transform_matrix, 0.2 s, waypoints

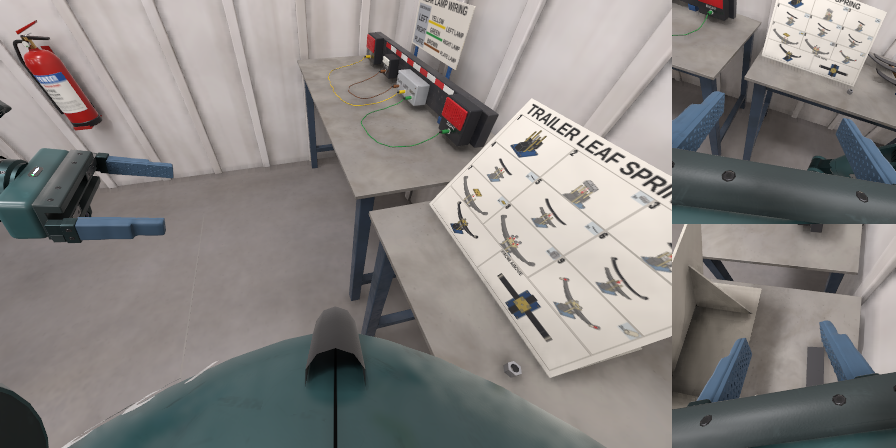R 478 -612 295, 59 32 -74, 55 -83 8, 68. L 361 230 258, 30 -89 -34, -94 -33 4, 110. Base. Head 0 48. Camera 108 0 483, 67 0 -74, 0 -100 0
right matrix: 0.590 0.546 0.594 0.478 0.451 -0.834 0.319 -0.612 0.670 0.079 -0.738 0.295; gripper: 0.068
left matrix: 0.146 -0.942 0.302 0.361 -0.304 -0.333 -0.893 0.230 0.941 0.038 -0.335 0.258; gripper: 0.110
base: 0.000 0.000 0.000
head: -0.002 0.839

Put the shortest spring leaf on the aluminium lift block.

right matrix: 0.666 0.502 0.552 0.472 0.407 -0.864 0.296 -0.631 0.625 0.028 -0.780 0.235
left matrix: 0.146 -0.942 0.301 0.362 -0.304 -0.333 -0.893 0.231 0.941 0.039 -0.335 0.258
head: -0.002 0.836
